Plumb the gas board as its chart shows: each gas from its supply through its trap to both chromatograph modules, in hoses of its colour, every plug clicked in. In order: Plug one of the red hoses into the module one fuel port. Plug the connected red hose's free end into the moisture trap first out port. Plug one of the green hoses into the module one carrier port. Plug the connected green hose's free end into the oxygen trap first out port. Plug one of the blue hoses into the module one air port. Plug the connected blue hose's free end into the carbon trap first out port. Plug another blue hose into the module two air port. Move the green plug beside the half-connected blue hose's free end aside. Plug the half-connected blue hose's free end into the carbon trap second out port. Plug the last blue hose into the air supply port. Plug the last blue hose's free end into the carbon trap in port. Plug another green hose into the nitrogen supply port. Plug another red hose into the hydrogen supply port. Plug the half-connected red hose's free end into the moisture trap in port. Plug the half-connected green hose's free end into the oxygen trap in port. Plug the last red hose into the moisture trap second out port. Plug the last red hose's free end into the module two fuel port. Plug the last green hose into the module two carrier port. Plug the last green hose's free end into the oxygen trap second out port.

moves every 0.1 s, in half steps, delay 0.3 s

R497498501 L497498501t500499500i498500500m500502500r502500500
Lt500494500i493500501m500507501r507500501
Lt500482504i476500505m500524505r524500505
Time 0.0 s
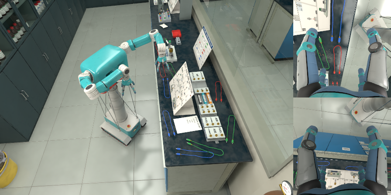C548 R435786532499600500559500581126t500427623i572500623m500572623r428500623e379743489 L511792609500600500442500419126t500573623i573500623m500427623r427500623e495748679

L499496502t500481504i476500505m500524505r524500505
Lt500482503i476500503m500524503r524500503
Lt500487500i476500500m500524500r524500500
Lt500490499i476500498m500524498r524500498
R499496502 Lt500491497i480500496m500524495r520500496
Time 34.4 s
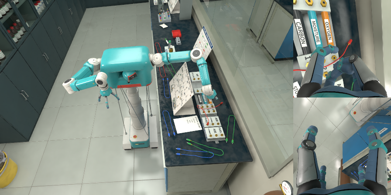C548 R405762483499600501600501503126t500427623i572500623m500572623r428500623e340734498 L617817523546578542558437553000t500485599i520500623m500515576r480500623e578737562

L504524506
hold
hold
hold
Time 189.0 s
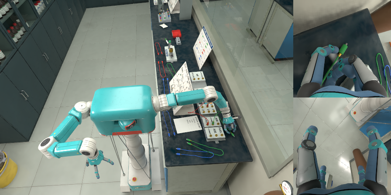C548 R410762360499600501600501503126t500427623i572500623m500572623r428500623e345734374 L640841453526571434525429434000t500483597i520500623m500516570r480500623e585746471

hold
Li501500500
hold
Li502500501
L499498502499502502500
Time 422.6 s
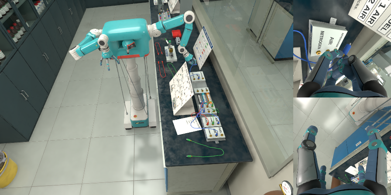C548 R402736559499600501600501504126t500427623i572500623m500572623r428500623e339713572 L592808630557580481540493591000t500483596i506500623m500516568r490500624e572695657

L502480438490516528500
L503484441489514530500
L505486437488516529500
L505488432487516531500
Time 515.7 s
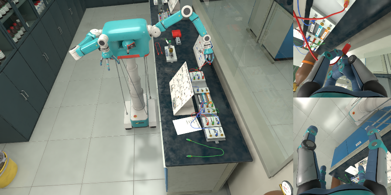C548 R402736559499600501600501504126t500427623i572500623m500572623r428500623e339714572 L621783602513585449518549586000t500483596i507500624m500517568r492500624e570692662

L453548411480500517500
L455562422482496516500
L463574434487496516500
L471584451490498513500
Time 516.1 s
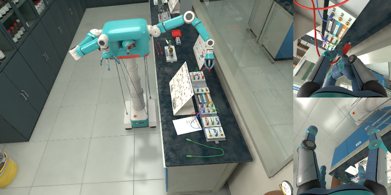C548 R402736559499600501600501504126t500427623i572500623m500572623r428500623e339714572 L613788582495578438524561575000t500482596i507500624m500517568r492500624e575705656

L478588465494498510500
L487580479
L492564488499498502500
L497546497
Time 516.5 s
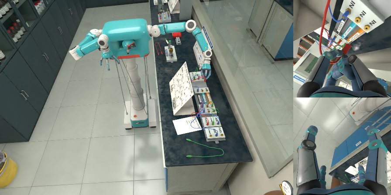C548 R402736559499600501600501504126t500427623i572500623m500572623r428500623e339714572 L605805568488571431515570570000t500483596i507500624m500516568r492500624e577723649

L498534499
L499516502
L499504502
hold
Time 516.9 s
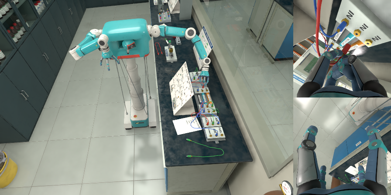C548 R402736559499600501600501504126t500427623i572500623m500572623r428500623e339714572 L604819566488571430513571570000t500482596i507500624m500517568r492500624e576734645

hold
L500502504497500501500
L503508508495500502500
L503514508495500502500
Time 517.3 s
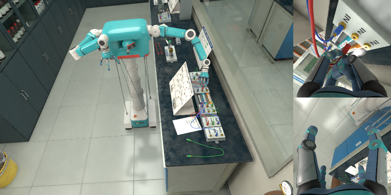C548 R402736559499600501600501504126t500427623i572500623m500572623r428500623e339714572 L604820566488571430513571570000t500482596i507500624m500517568r492500624e576735645

L500512504
hold
L499500502
hold
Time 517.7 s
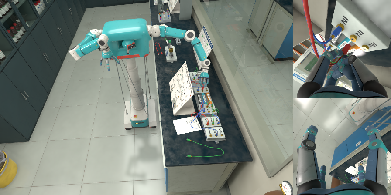C548 R402736559499600501600501504126t500427623i572500623m500572623r428500623e339714572 L604823567487568428512573567000t500483596i507500624m500516568r492500624e575738646

hold
L500498500
L500500500
L500504500
L500506500
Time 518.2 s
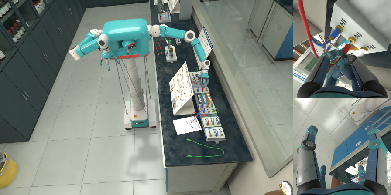C548 R402736559499600501600501504126t500427623i572500623m500572623r428500623e339714572 L604824567487568428512573567000t500482596i507500624m500517568r492500624e575739646

L499504502
L499502502
L499502502
hold
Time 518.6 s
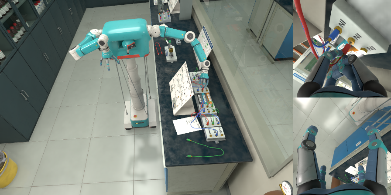C548 R402736559499600501600501504126t500427623i572500623m500572623r428500623e339714572 L604825567487568428512573567000t500483596i507500624m500517568r492500624e575740645

hold
L499504502
L500508504
L500512504
